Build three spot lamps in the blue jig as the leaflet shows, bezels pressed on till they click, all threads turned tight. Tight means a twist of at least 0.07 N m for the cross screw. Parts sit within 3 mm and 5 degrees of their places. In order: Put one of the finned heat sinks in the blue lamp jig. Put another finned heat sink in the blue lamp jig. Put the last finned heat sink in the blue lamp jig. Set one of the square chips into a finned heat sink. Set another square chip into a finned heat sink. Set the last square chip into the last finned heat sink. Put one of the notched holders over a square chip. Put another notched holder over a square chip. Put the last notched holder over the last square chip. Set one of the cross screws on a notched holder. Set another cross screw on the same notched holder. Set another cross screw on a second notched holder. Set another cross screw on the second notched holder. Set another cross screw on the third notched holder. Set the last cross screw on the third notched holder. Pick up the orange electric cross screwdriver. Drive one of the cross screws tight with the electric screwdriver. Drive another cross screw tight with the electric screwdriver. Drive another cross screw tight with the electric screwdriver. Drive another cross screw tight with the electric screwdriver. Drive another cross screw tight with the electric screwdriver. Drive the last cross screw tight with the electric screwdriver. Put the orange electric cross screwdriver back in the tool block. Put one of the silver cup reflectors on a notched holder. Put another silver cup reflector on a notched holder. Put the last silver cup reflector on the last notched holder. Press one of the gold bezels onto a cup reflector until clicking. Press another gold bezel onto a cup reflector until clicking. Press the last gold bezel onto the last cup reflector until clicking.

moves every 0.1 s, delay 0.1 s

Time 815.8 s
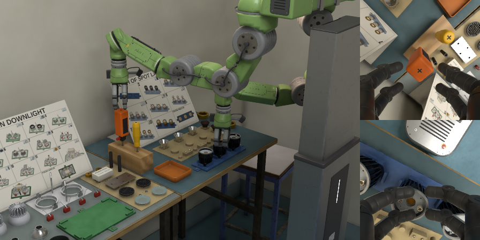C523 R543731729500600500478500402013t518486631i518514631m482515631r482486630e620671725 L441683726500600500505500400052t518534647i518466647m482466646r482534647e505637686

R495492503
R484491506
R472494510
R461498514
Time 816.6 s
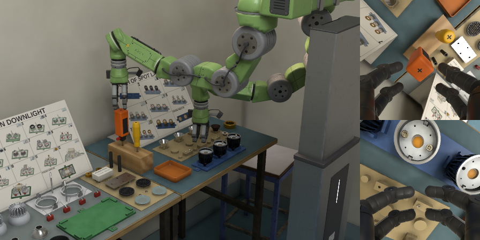C523 R519731738501600500478500402013t518486631i518515631m482515631r482485630e598669728 L441684726500600500505500400052t518534647i518466647m482466646r482534647e505637686

R489520504
R497514502
R501507500
hold
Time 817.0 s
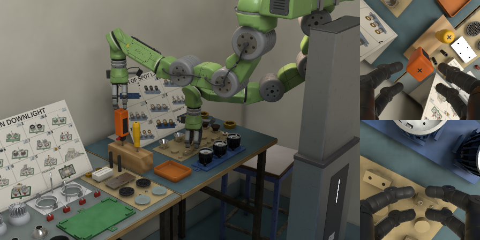C523 R515738740501600500478500402013t518486631i518515631m482515631r482485630e591669730 L441683726500600500505500400052t518534647i518466647m482466646r482534647e506637685

R502500500
hold
hold
R501502500
R501505500
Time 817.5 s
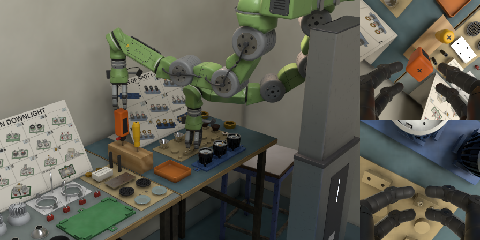C523 R515738740500600500478500402013t518486631i518515631m482515631r482485630e591669730 L441683726500600500505500400052t518534647i518466647m482466646r482534647e505637686

R502508500
R502510500
R501508500
R501505500
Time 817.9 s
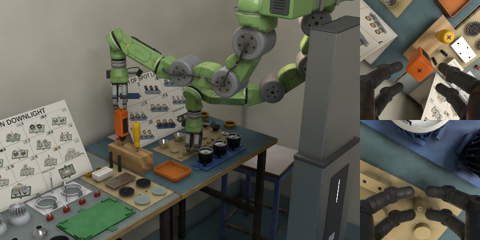C523 R515742740500600500478500402013t518486631i518515631m482515631r482485630e591670730 L441683726500600500505500400052t518534647i518466647m482466646r482534647e505637686

hold
hold
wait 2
Rt500503500i500497500m500497500r500503500
Rt500505500i500495500m500495500r500505500
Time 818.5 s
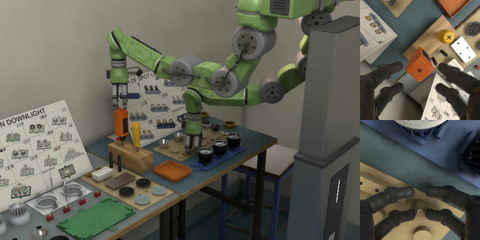C523 R515743740500600500478500402013t518486631i518515631m482515631r482485630e591670730 L441683726500600500505500400052t518534647i518466647m482466646r482534647e505637686

Rt500505500i500495500m500495500
Rt500504500i500495500m500495500r500505500
Rt500504500i500495500m500495500r500505500
Rt500504500i500495500m500499500r500501500
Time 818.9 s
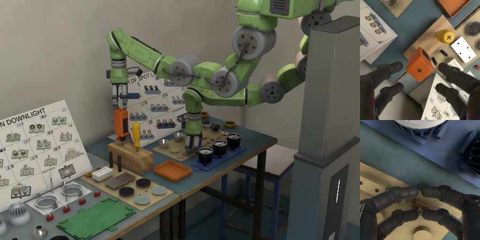C523 R515743740500600500478500402002t518491631i518509631m482510631r482490631e591670730 L441683726500600500505500400052t518534647i518466647m482466646r482534647e505637686

Rt500504500i500496500r500500499
R502498500t500500498i500497497m500496497r500504497
R501495500i500497497
R501491501t500501498i500496497m500494498r500506498
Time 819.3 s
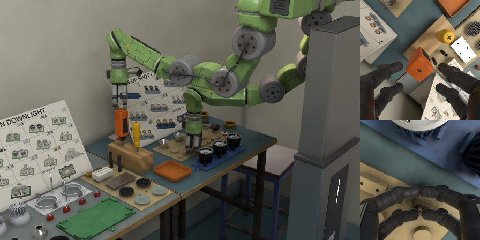C523 R515743740500600500478500402000t518493631i518506631m482509631r482490631e591670730 L441683726500600500505500400052t518534647i518466647m482466646r482534647e505637686

R501487500
R504480497
R507474493
R515473484
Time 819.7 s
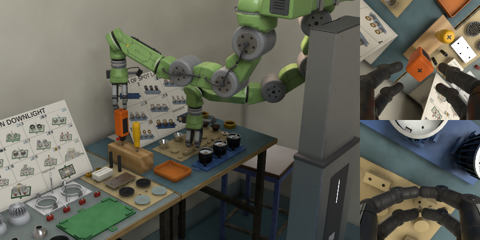C523 R515736739500600500478500402000t518493630i518506630m482509632r482490632e592669729 L441683726500600500505500400052t518534647i518466647m482466646r482534647e505637686

R523476475
R530483467
R532490463
R529496467
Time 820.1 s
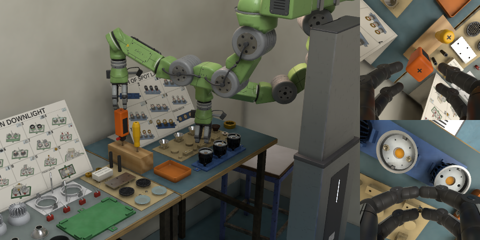C523 R525727727499600500478500402000t518493630i518506630m482509632r482490632e601669726 L441683726500600500505500400052t518534647i518466647m482466646r482534647e505637686

R523501475
R514505485
R506506494
hold
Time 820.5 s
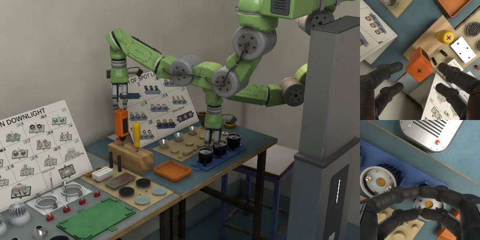C523 R533727718500600500478500402000t518493630i518506630m482509632r482490632e610671724 L441683726500600500505500400052t518534647i518466647m482466646r482534647e505637686

R501501500
hold
hold
hold
R501501500
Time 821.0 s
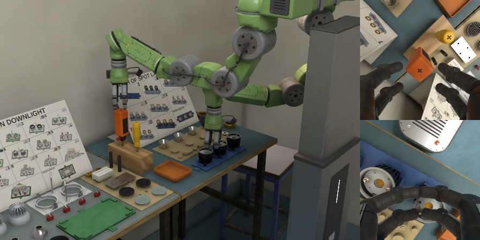C523 R533728718500600500478500402000t518493630i518506630m482509632r482490632e610671724 L441683726500600500505500400052t518534647i518466647m482466646r482534647e505637686

R501503500t500501499
R502504500i500498499
R502505500
R501504500
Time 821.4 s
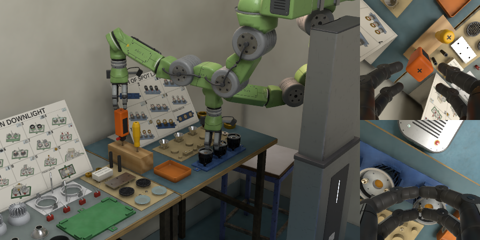C523 R533729718500600500478500402000t518493630i518506630m482509632r482490632e610672724 L441683726500600500505500400052t518534647i518466647m482466646r482534647e505637686

R501503500
hold
hold
hold
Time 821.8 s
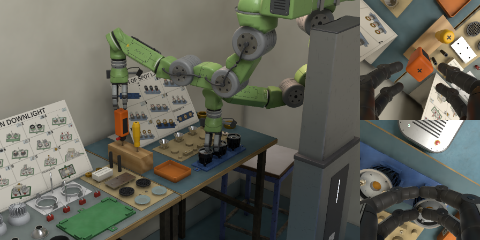C523 R533731718500600500478500402000t518493630i518506630m482509632r482490632e610672724 L441683726500600500505500400052t518534647i518466647m482466646r482534647e505637686

Ri500499499m500495497r500505498
Rt500497500i500503500m500499498r500501498
Rt500493501i500508501m500504499r500497499
Rt500492501i500509501m500505499r500495499
Rm500505500r500495500
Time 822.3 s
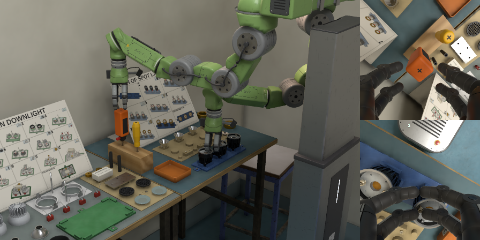C523 R533731718500600500478500402002t518490630i518508630m482510631r482490631e610672724 L441683726500600500505500400052t518534647i518466647m482466646r482534647e505637686

Rt500498500i500503500m500503500
Rr500499500
Rt500501500
R501497500
R500493501
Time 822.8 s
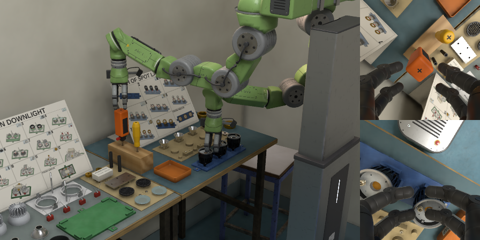C523 R533731718500600500478500402014t518485631i518515631m482514631r482485631e610672724 L441683726500600500505500400052t518534647i518466647m482466646r482534647e505637686

R492491507
R479493517e479492502
R467497525e467491504
R459502531e459490507
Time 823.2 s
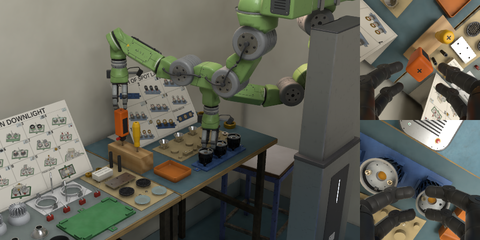C523 R529728721500600500478500402013t518486631i518515631m482514631r482486631e605670724 L442683726500600500505500400052t518534647i518466647m482466646r482534647e505637686

R461511530
R470520524
R484523514
R495517505
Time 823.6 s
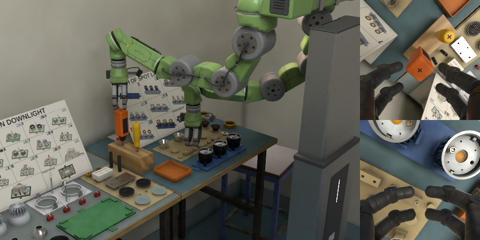C523 R512733734501600500478500402013t518486631i518515631m482514631r482486631e589667728 L441684726500600500505500400052t518534647i518466647m482466646r482534647e505637686

R501509500
R502503500
hold
R501500500
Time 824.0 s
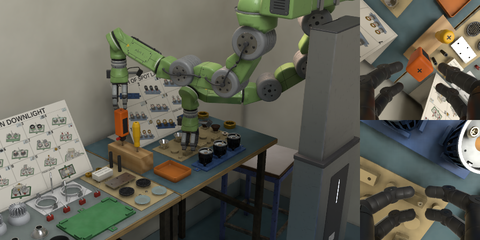C523 R511738736500600500478500402013t518486631i518515631m482514631r482486631e587668729 L442683726500600500505500400052t518534647i518466647m482466646r482534647e506637685

hold
R501501500
R502504500
R502506500
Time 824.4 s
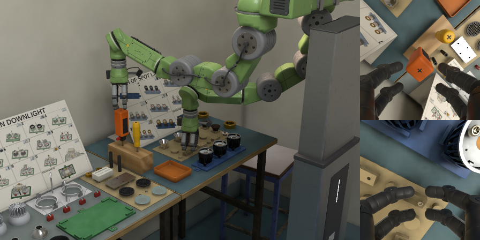C523 R511739736500600500478500402013t518486631i518515631m482514631r482486631e587668729 L441684726500600500505500400052t518534647i518466647m482466646r482534647e505637686

R501509500
R501509500
R501507500
R501503500
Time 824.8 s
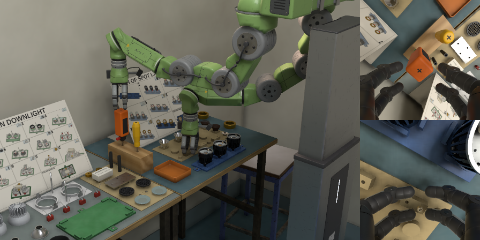C523 R511743736501600500478500402013t518486631i518515631m482514631r482486631e587669729 L441683726500600500505500400052t518534647i518466647m482466646r482534647e505637686

hold
hold
hold
hold
Rt500503500i500497500m500497500r500503500
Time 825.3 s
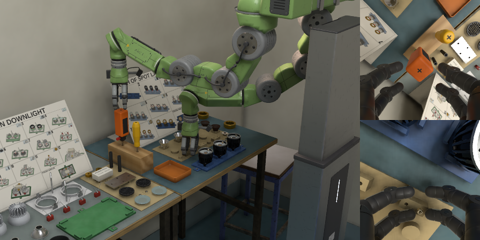C523 R511744736500600500478500402013t518486631i518515631m482514631r482486631e587669729 L441683726500600500505500400052t518534647i518466647m482466646r482534647e505637686

Rt500505500i500495500m500495500r500505500
Ri500495500m500495500r500505500
Rt500504500i500495500m500495500r500505500
Rt500504500i500495500m500495500r500505500
Ri500495500m500500499r500500499
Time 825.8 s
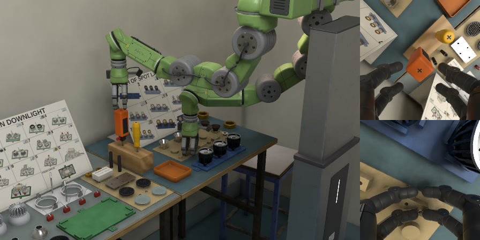C523 R511744736500600500478500402003t518491631i518510631m482510631r482490631e587669729 L441683726500600500505500400052t518534647i518466647m482466646r482534647e505637686

Rt500504500i500496500m500500499r500500499
R501498500t500500498i500498498m500496497r500504497
R501494500t500500498i500498497m500495498r500505498
R501491500t500501498i500496497m500494498r500506498
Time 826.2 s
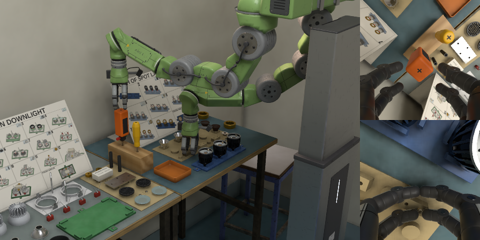C523 R511743736500600500478500402000t518494631i518507632m482510631r482490630e587669729 L441683726500600500505500400052t518534647i518466647m482466646r482534647e505637686

R501488500
R503480498i500497499
R507473493
R514472482
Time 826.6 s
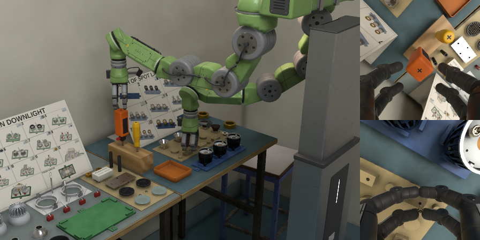C523 R511737735500600500478500402000t518493630i518506630m482510631r482490631e588668728 L441683726500600500505500400052t518534647i518466647m482466646r482534647e505637686

R521476471
R527483464
R530490461
R527496465
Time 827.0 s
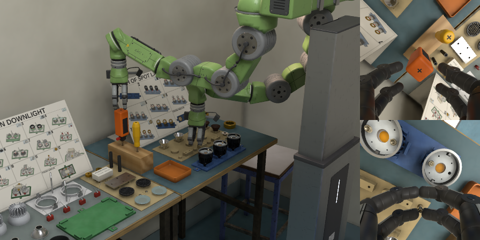C523 R518727724499600500478500402000t518493630i518506630m482509631r482490631e596668725 L441683726500600500505500400052t518534647i518466647m482466646r482534647e505637686

R521501472
R513505483
R505505494
R502503499
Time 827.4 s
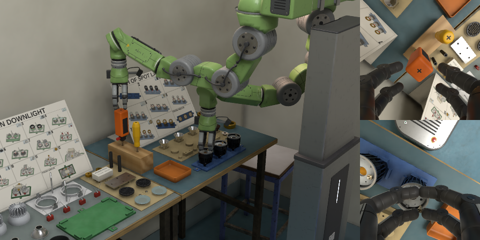C523 R527727712500600501478501402000t518493630i518506630m482509632r482490631e603670722 L441683726500600500505500400052t518534647i518466647m482466646r482534647e505637686

R501501500
hold
hold
hold
R502501500
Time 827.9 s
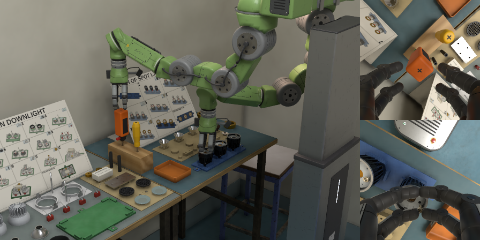C523 R527728711500600500478500402000t518493630i518506630m482510632r482490631e603670722 L441683726500600500505500400052t518534647i518466647m482466646r482534647e505637686

R502503500
R502505500
R501505500
R502504500
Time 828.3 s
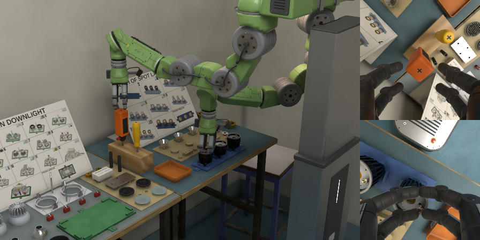C523 R527730711500600500478500402000t518493630i518506630m482510632r482490631e603671722 L441683726500600500505500400052t518534647i518466647m482466646r482534647e505637686

R502502500
hold
hold
hold
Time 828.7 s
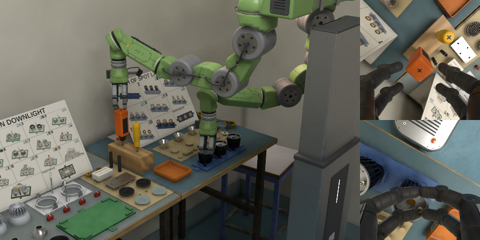C523 R527731711500600500478500402000t518493630i518506630m482510632r482490631e604671722 L441683726500600500505500400052t518534647i518466647m482466646r482534647e505637686

Rt500498500i500502499m500499498r500501498
Rt500491500i500510500m500507499r500493499
Rt500486502i500515500m500512499r500488499
Rt500488500i500514501m500512500r500488500
Rt500493500
hold
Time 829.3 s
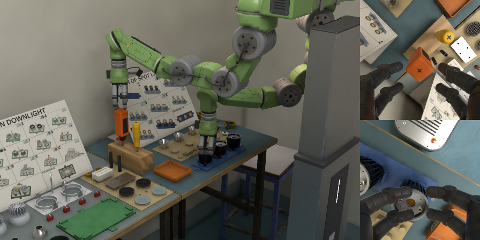C523 R527731711500600500478500402021t518481631i518518630m482519630r482481630e604671722 L441683726500600500505500400052t518534647i518466647m482466646r482534647e505637686

hold
hold
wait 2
R501496501
R502492504
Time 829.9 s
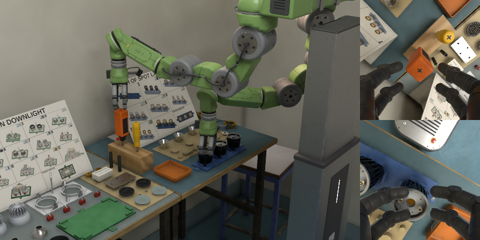C523 R527731711500600500478500402028t518478631i518522631m482522631r482478630e604671722 L441683726500600500505500400052t518534647i518466647m482466646r482534647e505637686

R507490514
R512490526
R516491539
R520494548
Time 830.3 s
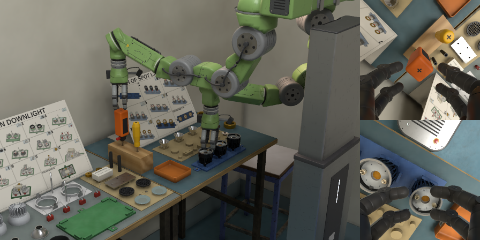C523 R530727719500600500478500402028t518478631i518522631m482522631r482478630e607670724 L441683726500600500505500400052t518534647i518466647m482466646r482534647e505637686

R522496552
R523496553
R522495553
R522495553
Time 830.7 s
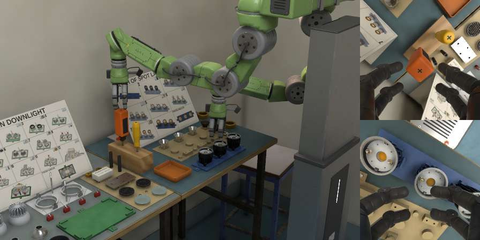C523 R540725742500600499478499402028t518478631i518522631m482522631r482478630e615670727 L441683726500600500505500400052t518534647i518466647m482466646r482534647e505637686

R522495553
R522495554
R523496554
R522495554
